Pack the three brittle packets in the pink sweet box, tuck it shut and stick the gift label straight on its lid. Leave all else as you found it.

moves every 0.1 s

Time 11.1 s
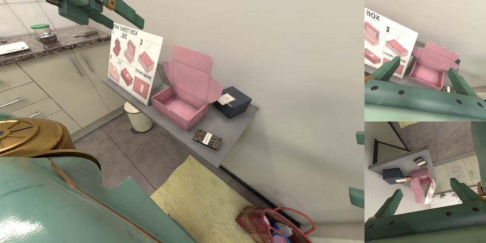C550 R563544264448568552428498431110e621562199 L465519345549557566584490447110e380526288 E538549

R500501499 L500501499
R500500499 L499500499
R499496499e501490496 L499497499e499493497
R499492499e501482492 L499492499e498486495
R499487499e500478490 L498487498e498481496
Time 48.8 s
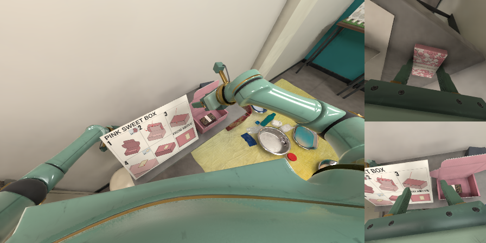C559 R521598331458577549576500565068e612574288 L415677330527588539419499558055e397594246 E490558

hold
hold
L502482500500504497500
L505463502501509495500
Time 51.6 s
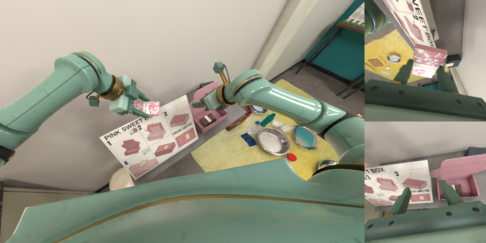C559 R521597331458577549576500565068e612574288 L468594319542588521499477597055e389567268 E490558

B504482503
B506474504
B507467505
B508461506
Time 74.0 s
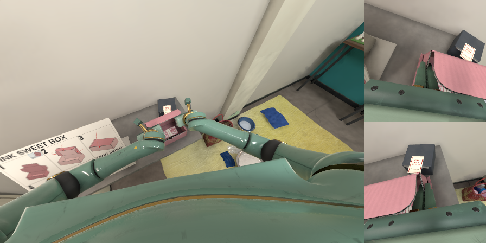C558 R499645347465570562588501547002e585603280 L457645323463571560585498553002e419603254 E490558

R494510490509500505500 L498509492510500506500
R494510490509500505500 L498509492509500506500
R494510490509499505500 L497509492510500506500
R493510490509499505500e490510481 L497509493510500506500
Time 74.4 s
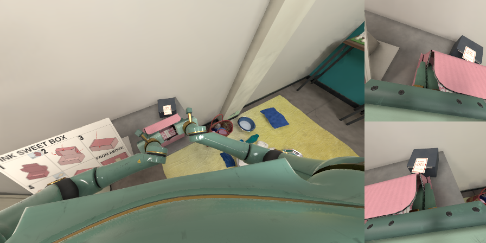C558 R497648342460555573588502548002e586607272 L455648319457557571584497553002e418605250 E490558

R493510490509499505500 L497509493510501507500
R493511491509499505500 L497509493510500507500
R493511491508499505500 L497510493510500507500
R494511491508500505500 L497510494510500506500
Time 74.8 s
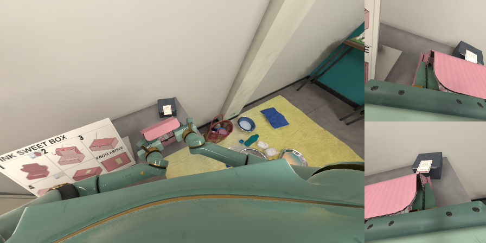C558 R495650339456542579588502548002e584610265 L453651316453544577585497553002e419606247 E490558

R494512492509500505500 L498510495510501507500
R495512493509499505500 L498510496510500507500
R496512494508499505500 L500510497509500506500
R497509496 L501507499506500504500
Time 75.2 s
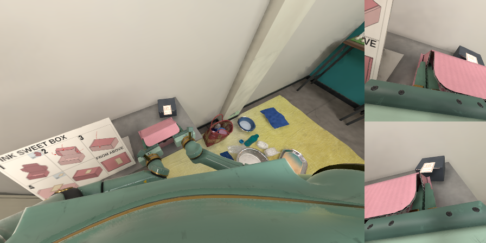C558 R493654336453525585588503548002e579613258 L451655313450527582585496552002e422608244 E490558

R497506497
hold
L502502502
R498504499499498499526
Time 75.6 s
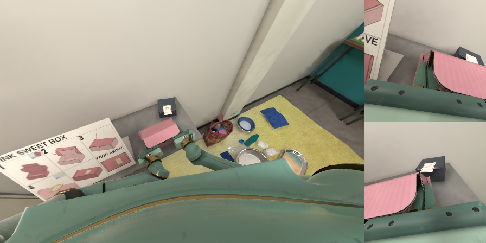C558 R493654336453524585588503548002e578613258 L451655312450526583585496553002e422608244 E490558

hold
hold
R501503502500500500500
R503503501500500500511
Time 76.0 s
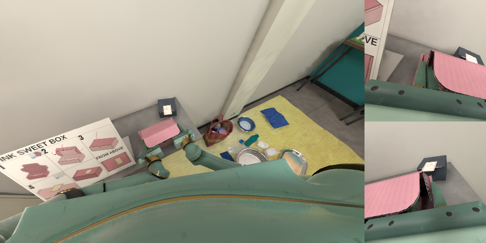C558 R493655335452524584587503549028e579613258 L452655312450525583585496552002e423608244 E490558

R510500494
R518497488500500499505
R518497486500499496500
R514499488501497492500
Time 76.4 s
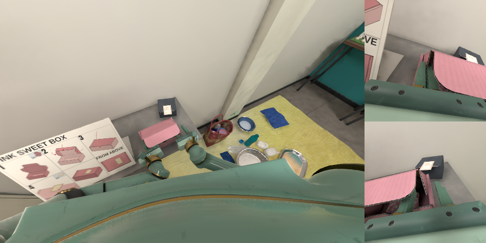C558 R498653331452526584587500549044e585612254 L451655313450525583585497552002e423608244 E490558

R510502485501492485500e518495500
R508503480501486478506
R508498478503483473500
R508492479504483471506
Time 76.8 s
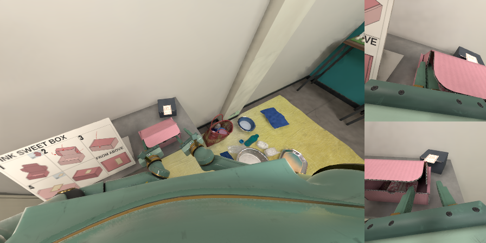C558 R501652322448538576574475563050e596608257 L452655312450525583585497552002e423608244 E490558

R504485485505484468500e512488527
R500479492505485467506e500492531
R495476498505486466500e486497531
R491474501503485466504
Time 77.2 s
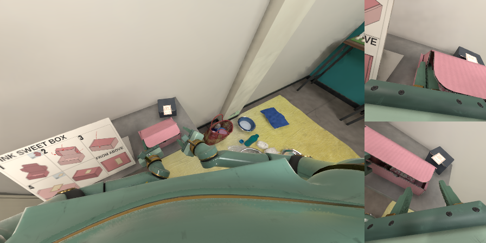C558 R502643317454557568538443573062e600602270 L452655312450525583585497552002e422608244 E490558

R487474503501483467500
R484475503499481468500
R482477503498480470500
R481481502496479473500
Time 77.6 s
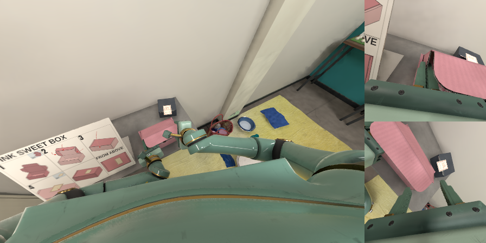C558 R496633317466573559495436576066e588601283 L452655312450525583585497552002e423608244 E490558

R481487502494480478500
R484493501494484485500
R491498502496491492500
hold
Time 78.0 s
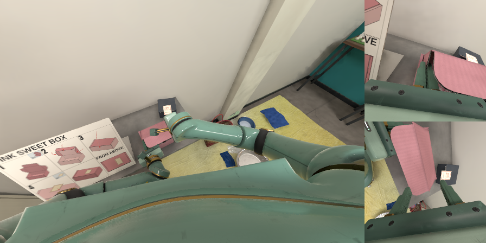C558 R489628317474585545458448574066e576599290 L452655312450525583585497552002e423608244 E490558

hold
hold
R501502501
R501504502
R500512507
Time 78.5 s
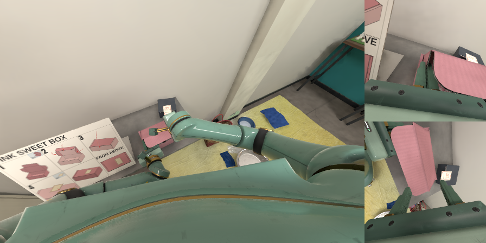C558 R488628317474586545457448574066e576599290 L452655312450525583585497552002e423608244 E490558

R499521513500501500500
R498524514
R497521512500501501500 L501502501500500501519
R497518510
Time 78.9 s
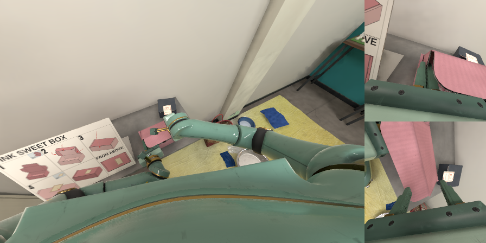C558 R487636322475586545458448574066e575599291 L452655312450525583585497552011e423608244 E490558

R498514508 L501501500501500500526
R499509506 L502500494
L502498486500500500507
R501502502 L500495478
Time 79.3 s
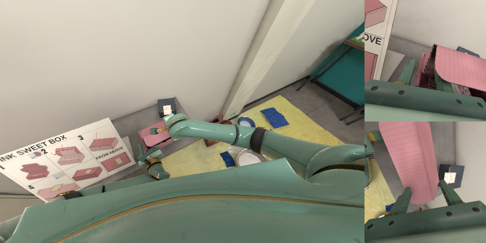C558 R486640324475586545458448575066e575599291 L452655310450525583585497552044e422609241 E490558

L495492473e477496478
L484487471500500500500
L474481474498500499500
L476472490495500496500
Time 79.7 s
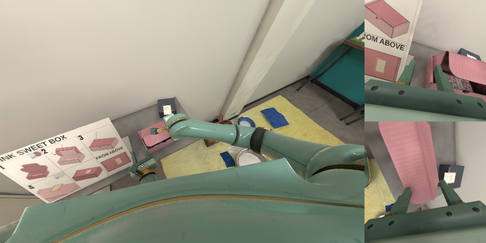C558 R486640324474586545458448575066e575599291 L446648297451526583586497552044e412606233 E490558

L486467509491500494500
L501474530487500494500
L513487544483501493510e493490526
L518499549480502492500e500491533
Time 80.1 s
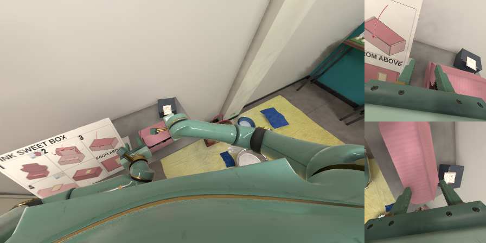C558 R486640324474585545458448574066e575599292 L444638304454543578585497552045e406602240 E490558

L517507548478503492516e502490534
L515515545477503491500
L512519543476503490516
L509521541475503488500
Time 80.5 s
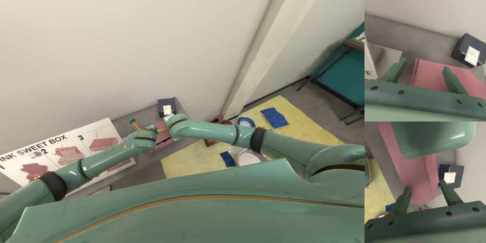C558 R486640324474586545458448575066e575599291 L450643325465574558587503549086e412599257 E490558

L508520540475502487519
L508518540477500486500
L509516540479499486505
L508513535484498488500
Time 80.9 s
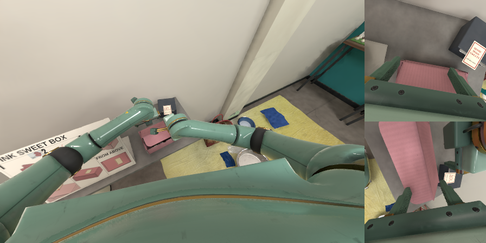C558 R486640324474586545458448575066e575599291 L454650342482594529588502547110e421591273 E490558

L507511527490497491500
L504508515495498496500
L501504506
hold
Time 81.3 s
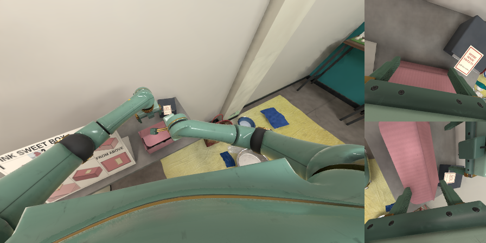C558 R486640324474586545458448575066e575599291 L456652348489598519587500549110e427588279 E490558

hold
hold
hold
L500504503
R502503501
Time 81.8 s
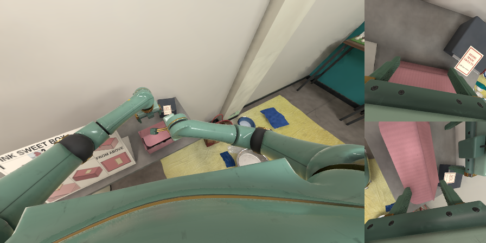C558 R486640324474586545458448575066e575599291 L455652348489597519587500549110e427588279 E490558

L500503503
hold
hold
hold
R501505501500500500497 L502511501
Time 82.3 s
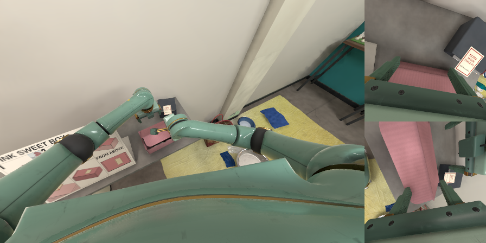C558 R486640324474585545458448575066e575599291 L455652348489597519587500549110e427588279 E490558

R501507501500499500493 L502520500
R501508501 L503523499
R501508501500500500497 L503522500
R501509500 L503521500
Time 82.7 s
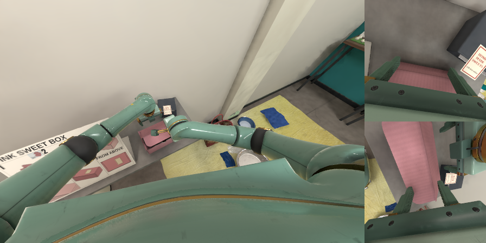C558 R486642323474585545458448574056e575599291 L456660347489598519587500549110e430590278 E490558

R501508500500500500496 L503520500
R500508501 L503518500
R500509502499500500497 L502515500
R500509502 L502510499
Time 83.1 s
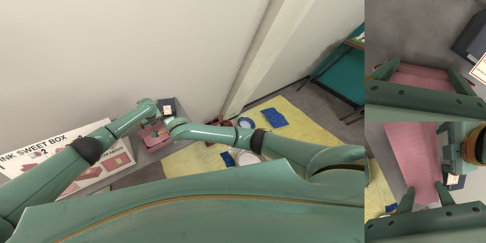C558 R486645323474586545458448574048e575599290 L456667346489598519587500549110e432591278 E490558

R500509503500500500497 L503506499
R500509503 L503504499
R500510503 L503504499500500500500
R500510505
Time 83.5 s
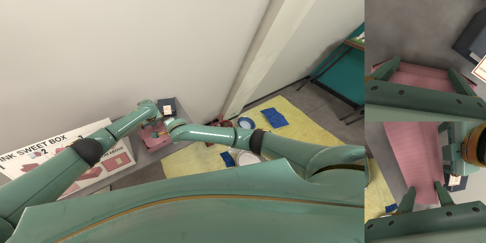C558 R486647323475586545457448574046e575600290 L457668345489597520587500550110e432592277 E490558

R499510506
R499510507
R499509507
R499509507
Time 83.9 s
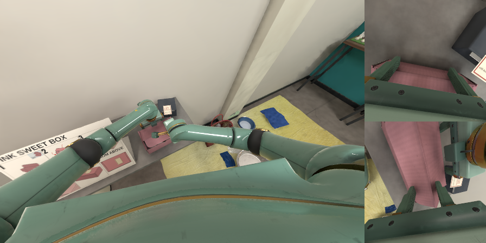C558 R485650325474586545457449574046e573600290 L457667345489597520587500550110e432592277 E490558

R499508506
R500506505
hold
hold
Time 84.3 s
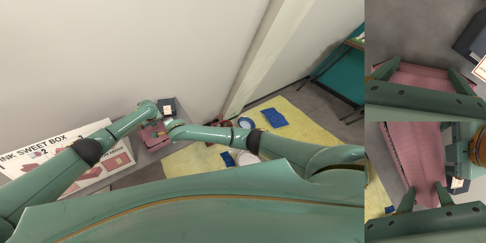C558 R485652326475586545457449574046e573600291 L457667345489597520587500550110e432592277 E490558

hold
R499505505 L503504500
R498508507500499500500 L503504499
R498509506
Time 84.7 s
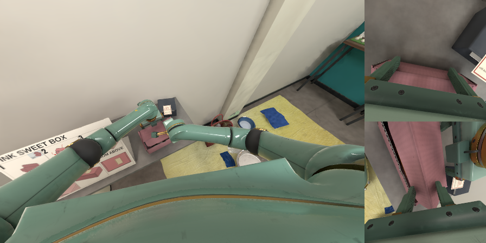C558 R484653326474586544457449574046e572599291 L457667345489597520587500550110e432592277 E490558

R499510504500499501504
R501511502
R502511501500500500503
R503511500e490502499
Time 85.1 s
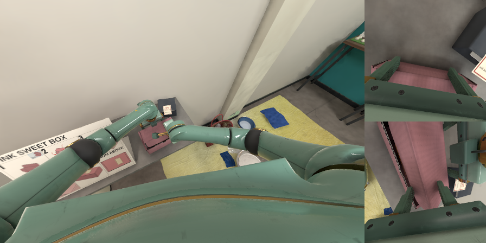C558 R484656327473586544457449574054e572600291 L457667345489597520587500550110e432592277 E490558

R503510499499500499504 L503504500
R504509498496500498500
R504508496493500496511 L503504500
R505508494492501496500 L503504500
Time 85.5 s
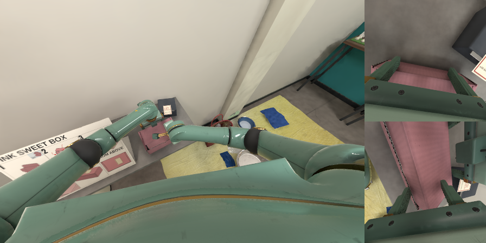C558 R485658325476589540455454576069e571599291 L457668345489597520587500550110e432592277 E490558

R506509494493500496500
R505507496495500497500
hold
hold
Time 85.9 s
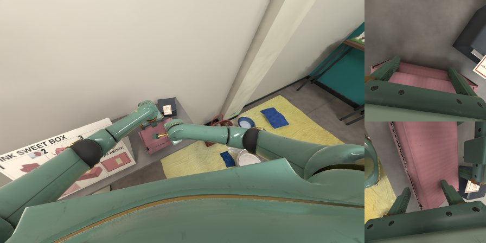C558 R486660323480592535454460579070e570599291 L457668344489597520587500549110e432592276 E490558

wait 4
L502502503
hold
hold
hold
R502504499 L501502502
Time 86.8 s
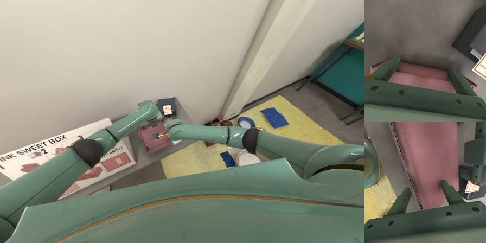C558 R486660323480592535454460579070e570599291 L458668344489597520587500549110e432592277 E490558

R503505498498500499500
R504506496
R505507496498501499500
R504508497
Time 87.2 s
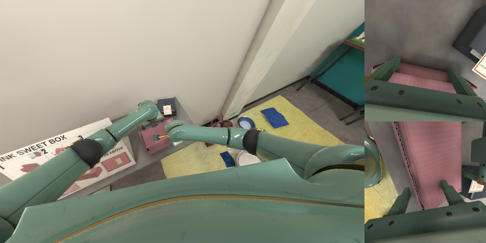C558 R487661321481592533454462580070e571600291 L458668344489597520587500549110e432592277 E490558

R503508499
R502508500
R502508500
R502508500
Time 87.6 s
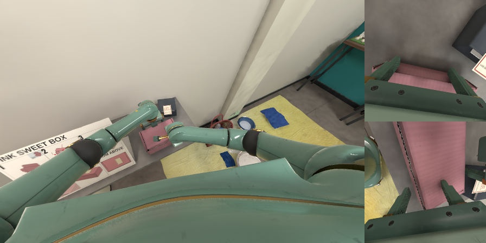C558 R487663321481592533454462580070e570600290 L458668344489597520587500549110e432592277 E490558

R502508500
R501508501
R501508501
R501508501
